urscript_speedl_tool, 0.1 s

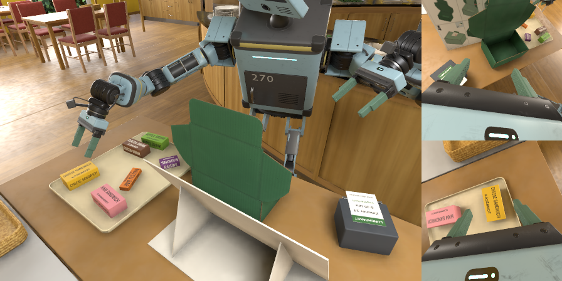R -455 518 771, -43 78 -45, -72 1 70, 89. L 359 329 667, -74 63 -22, -29 0 96, 91. Base. Camera 1419, -2 54 84, 100 3 0

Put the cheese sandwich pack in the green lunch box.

speedl(in_tool([-0.008, 0.002, 0.058, -0.01, 0.03, -0.01]), a=5) # right
rq_move(49) # right
speedl(in_tool([0.000, 0.000, 0.000, 0.00, 0.00, 0.00]), a=5) # left
rq_move(44) # left
set_base([0.000, 0.000, 0.00])
